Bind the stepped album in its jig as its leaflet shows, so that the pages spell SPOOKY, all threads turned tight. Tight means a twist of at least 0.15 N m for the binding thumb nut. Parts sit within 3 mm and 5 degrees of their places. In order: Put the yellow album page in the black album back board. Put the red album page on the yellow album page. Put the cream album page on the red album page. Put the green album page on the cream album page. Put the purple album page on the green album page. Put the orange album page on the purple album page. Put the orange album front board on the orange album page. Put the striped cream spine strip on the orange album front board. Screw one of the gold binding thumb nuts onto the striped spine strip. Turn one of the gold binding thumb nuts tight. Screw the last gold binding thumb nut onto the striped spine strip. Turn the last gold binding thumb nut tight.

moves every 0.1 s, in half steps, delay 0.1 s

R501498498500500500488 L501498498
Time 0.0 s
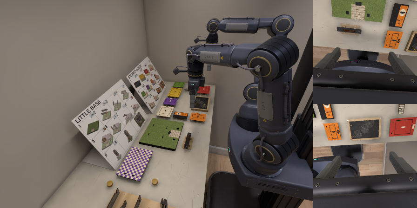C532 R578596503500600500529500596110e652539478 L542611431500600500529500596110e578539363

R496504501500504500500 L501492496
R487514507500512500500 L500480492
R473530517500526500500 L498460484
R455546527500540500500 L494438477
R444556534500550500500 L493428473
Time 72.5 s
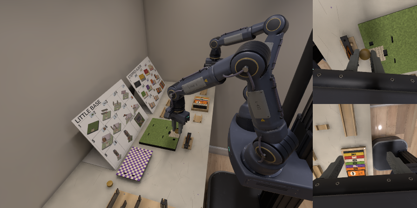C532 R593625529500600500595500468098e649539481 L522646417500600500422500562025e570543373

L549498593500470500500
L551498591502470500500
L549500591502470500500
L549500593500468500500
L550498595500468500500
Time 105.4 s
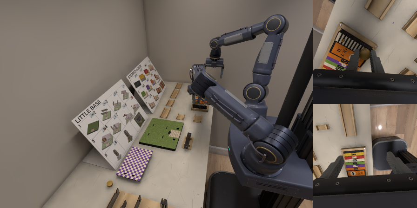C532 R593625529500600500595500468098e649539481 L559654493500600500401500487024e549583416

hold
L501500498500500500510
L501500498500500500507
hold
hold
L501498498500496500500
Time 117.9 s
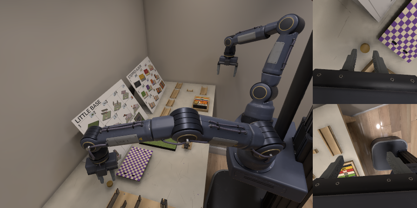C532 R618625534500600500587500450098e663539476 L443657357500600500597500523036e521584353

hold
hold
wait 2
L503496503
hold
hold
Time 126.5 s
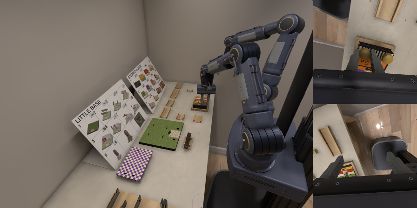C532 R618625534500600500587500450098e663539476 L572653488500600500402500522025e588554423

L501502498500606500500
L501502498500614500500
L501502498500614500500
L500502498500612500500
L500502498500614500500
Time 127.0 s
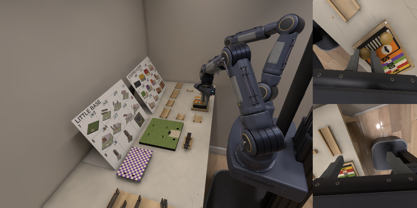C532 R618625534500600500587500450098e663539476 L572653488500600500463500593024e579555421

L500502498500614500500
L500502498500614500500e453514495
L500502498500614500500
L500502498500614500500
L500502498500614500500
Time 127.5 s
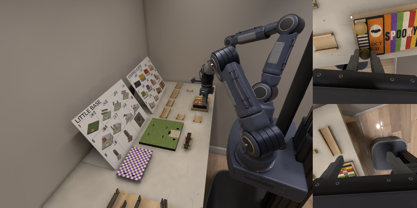C532 R618625534500600500587500450098e663539476 L572653488500600500569500572024e566558419

L500502498500616500500
L500502498500612500500
L500502498500612500500
L500502498500612500500
L500502498500614500500
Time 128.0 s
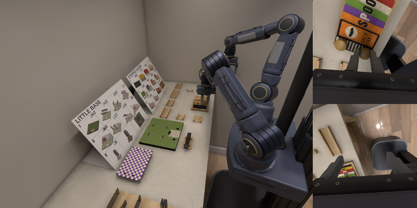C532 R618625534500600500587500450098e663539476 L572653488500600500599500486024e559561418

L500502498500612500500
L500502498500614500500e465528500
L500502498500612500500
L500502498500616500500
L500502498500616500500
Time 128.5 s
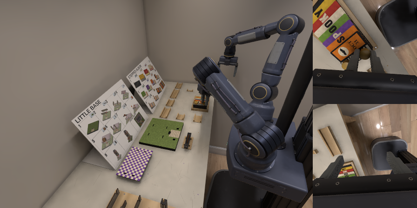C532 R618625534500600500587500450098e663539476 L572653488500600500538500407024e551567418

L500502498500614500500
L500502498500612500500
L500502498500614500500e472530503
L500502498500612500500
L500502498500612500500
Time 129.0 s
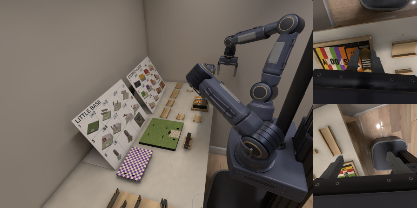C532 R618625534500600500587500450098e663539476 L572653488500600500439500421024e544574418

L500502498500612500500
L500502498500610500500
L500502498500600500500e482530502
L500502498500580500500
L500502498500546500500
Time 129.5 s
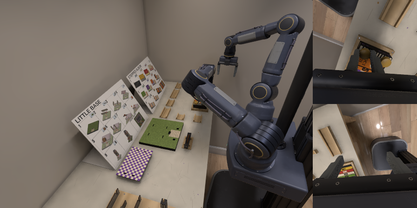C532 R618625534500600500587500450098e663539476 L572653488500600500400500506024e540580419

hold
L500502498500504500500
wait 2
L500502498500500500510
L500502498500500500507
hold
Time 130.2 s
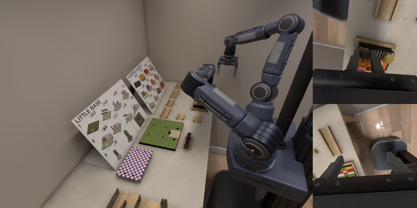C532 R618625534500600500587500450098e663539476 L572653488500600500402500519024e539582419

hold
hold
hold
L501498496500494500500
L501498498500466500500
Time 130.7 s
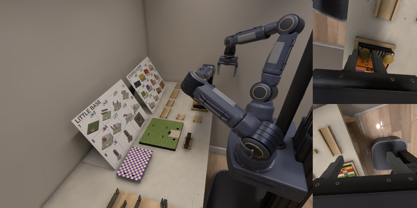C532 R618625534500600500587500450098e663539476 L572654488500600500402500519031e539582419

L501498498502432500500
L501498498502408501500
L499498496500394500500e514480499
L501498498500392500500
L500498498500388500500
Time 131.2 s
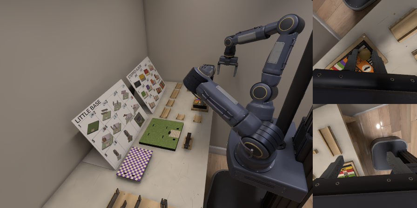C532 R618625534500600500587500450098e663539476 L572654488500600500415500447031e541578418

L501498498500388500500
L501498498500388500500e518478500
L501498498500388500500
L500498498500388500500
L500498498500390500500
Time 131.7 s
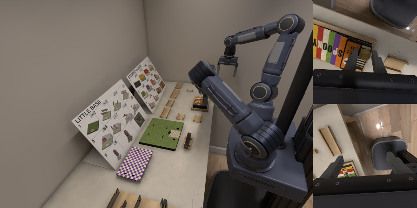C532 R618625534500600500587500450098e663539476 L572654488500600500503500400031e547571418

L501498498500388500500
L501498498500390502500
L501498498500388502500e525482500
L501498498502390500500
L500498498502390500500
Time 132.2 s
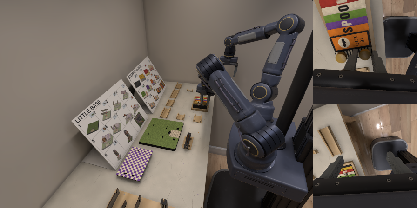C532 R618625534500600500587500450098e663539476 L572654488499600500588500453031e554565418

L499498496500390500500
L501498498500390500500
L501498498500388500500
L501498498500390500500
L500498498502390500500
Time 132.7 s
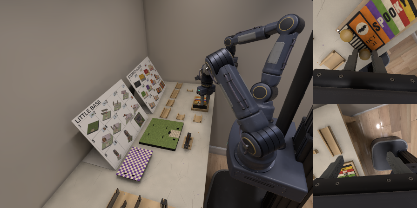C532 R618625534500600500587500450098e663539476 L572654488500600500586500552031e563560419

L500498498502388500500
L501498498500388500500
L501498498500390500500
L501500498500390500500e530492505
L501498498500390500500
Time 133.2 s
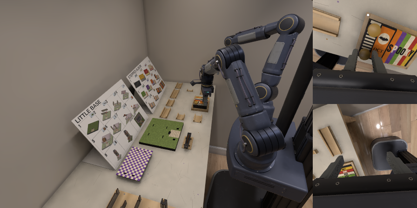C532 R618625534500600500587500450098e663539476 L572653488500600500499500600031e573556420

L500498498500386500500
L500498498502388500500
L501498498502390501500
L501498496500392500500
L501500498500400500500
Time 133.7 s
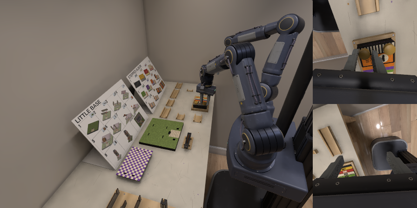C532 R618625534500600500587500450098e663539476 L572653488500600500413500549031e583554422

L500500498500416500500
L501498498500452500500
hold
hold
hold
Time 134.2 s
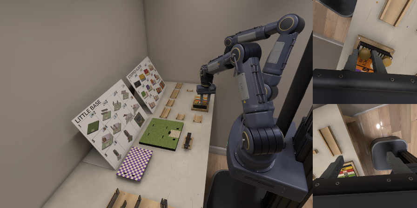C532 R618625534500600500587500450098e663539476 L572653488500600500400500501031e590555423

L501500498500500500485
hold
L500498498
hold
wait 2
L500498498500520502500
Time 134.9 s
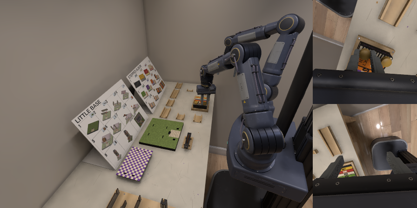C532 R618625534500600500587500450098e663539476 L572654488500600500400500501024e590555423

L501498498500552502500
L501498498500582500500
L500498498500600500500
L500498498500608500500
L501498498500610500500
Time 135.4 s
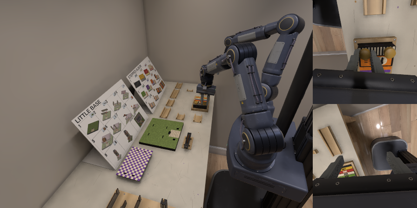C532 R618625534500600500587500450098e663539476 L572654488500600500416500554024e584554422

L501498496500610500500
L501498496500610500500
L501498496500610500500
L501498498500612500500
L500498498500612500500
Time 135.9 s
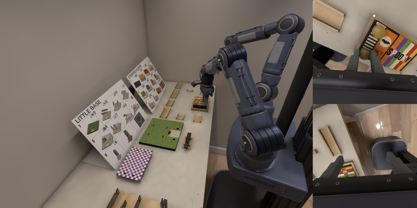C532 R618625534500600500587500450098e663539476 L572654488499600500502500600024e574555420

L500498498500610500500
L501498498500610500500
L501498496498612500500
L499498496498612500500
L500498498500612500500
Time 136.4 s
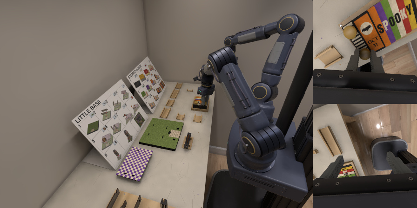C532 R618625534500600500587500450098e663539476 L572654488500600500587500549024e565558419

L500498498500612500500
L500500498500614500500e463524499
L500500498500612500500
L500498498500610500500
L500498498500612500500
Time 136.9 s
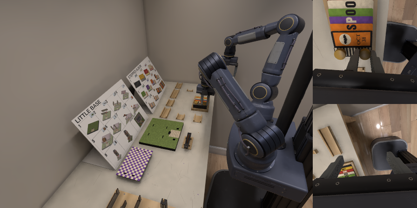C532 R618625534500600500587500450098e663539476 L572654488500600500586500449024e555564418

L500498498500612502500
L500498498500612502500
L501500498500610500500e471528501
L501500498500610500500
L501498498500612500500
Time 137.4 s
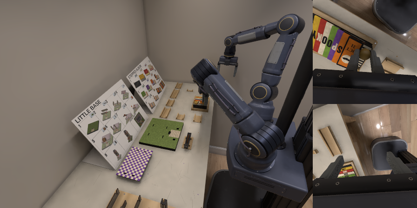C532 R618625534500600500587500450098e663539476 L572654488499600500498500400024e548570418

L500498498500610500500
L500498498500610500500
L501500498500610500500
L501500498500610500500e481530505
L501498498498604500500
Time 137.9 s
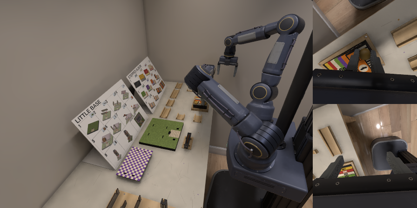C532 R618625534500600500587500450098e663539476 L572654488500600500413500451024e542576418

L501498498500594500500
L500498498500568500500
L500498498500534500500
hold
hold
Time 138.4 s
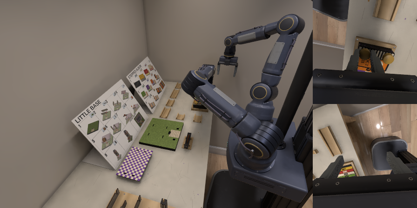C532 R618625534500600500587500450098e663540476 L572654488500600500402500520024e539581419

L500498498500498502510
L500498498500498502507
hold
hold
hold
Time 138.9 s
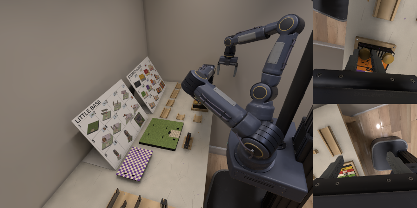C532 R618625534500600500587500450098e663540476 L572654488500600500402500519034e539581419

hold
L503500497500496500500
L501500498500474500500
L501498498502448500500e502494500
L501498498502420500500
